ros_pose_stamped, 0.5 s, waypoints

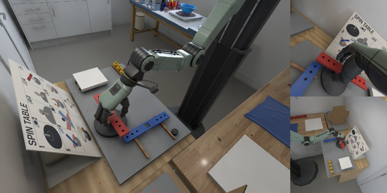R 776 41 109, 3 0 -100, 100 -3 3, 55, tips 20 19 148, 31 93 150, 8 93 150, -13 49 78. Base. Camera 933 363 606, -49 -50 -71, -79 61 11
pose: {position: {x: 0.7764, y: 0.0414, z: 0.1088}, orientation: {x: 0.717, y: 0.697, z: 0.008, w: 0.010}}
gripper: {position: 0.0547}
thumb: {thumb_x: 0.0197, thumb_y: 0.0191, thumb_z: 0.1483}
index: {index_x: 0.0305, index_y: 0.0928, index_z: 0.1498}
middle: {middle_x: 0.0077, middle_y: 0.0932, middle_z: 0.1500}
ring: {ring_x: -0.0132, ring_y: 0.0489, ring_z: 0.0776}
base: {forward: 0.0000, left: 0.0000, turn_left: 0.000}

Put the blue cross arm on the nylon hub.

pose: {position: {x: 0.7461, y: 0.0548, z: 0.1382}, orientation: {x: 0.621, y: 0.784, z: 0.008, w: 0.008}}
gripper: {position: 0.0540}
thumb: {thumb_x: 0.0199, thumb_y: 0.0189, thumb_z: 0.1484}
index: {index_x: 0.0305, index_y: 0.0919, index_z: 0.1498}
middle: {middle_x: 0.0076, middle_y: 0.0924, middle_z: 0.1500}
ring: {ring_x: -0.0133, ring_y: 0.0483, ring_z: 0.0790}
base: {forward: -0.0003, left: 0.0000, turn_left: 0.000}
